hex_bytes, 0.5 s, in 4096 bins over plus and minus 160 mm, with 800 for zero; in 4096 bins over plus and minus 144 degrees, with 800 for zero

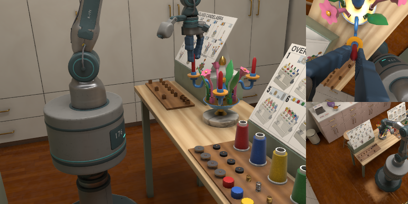R 151 321 1328, 2 100 -4, -82 0 -57, 14. Base. Camera 1330, -2 36 93, 100 5 0

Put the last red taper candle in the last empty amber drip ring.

7E58028E480C826801E81800800800
